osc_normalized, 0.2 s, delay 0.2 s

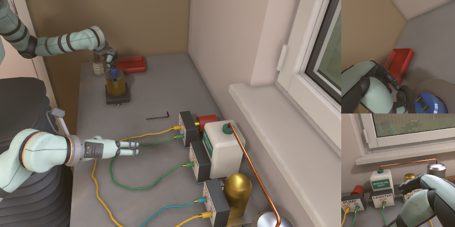R 383 -240 245, 36 70 -62, 89 -45 2, 81, tips 13 -10 103, 18 89 104, 3 90 105. L 387 376 114, 0 0 -100, -49 -87 0, 0, tips 15 -31 90, 15 -49 92, 5 -37 59. Base. Camera 404 -759 751, 16 76 -63, 98 -20 1

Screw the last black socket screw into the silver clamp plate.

[-0.003, 0.005, 0.002, 0.000, 0.000, 0.000, -1.00, 0.000, 0.000, 0.000, 0.000, 0.000, 0.000, 0.000, 0.000, 0.000, 0.001, 0.011, -0.003, -0.004, -0.007, -0.711, 0.99, -0.001, -0.008, -0.001, 0.005, 0.011, -0.002, 0.000, 0.000, 0.000, 0.000, 0.000, 0.000]
